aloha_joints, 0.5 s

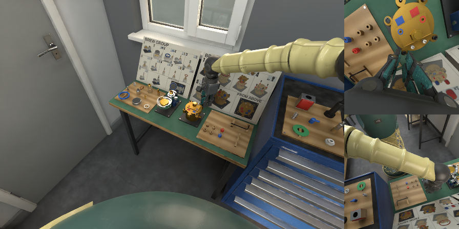R joints 107 -1 52 76 119 60 -71, 795 176 842, 0 0 -100, 72 70 0, 15. Torso joints 625. Camera 120 36 1472, 60 31 -74, 46 -89 0
[1.860, -0.011, 0.914, 1.327, 2.074, 1.048, -1.238, 0.13, 0.625]

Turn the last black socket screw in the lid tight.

[1.867, -0.025, 0.891, 1.317, 2.105, 1.037, -1.318, 0.00, 0.625]
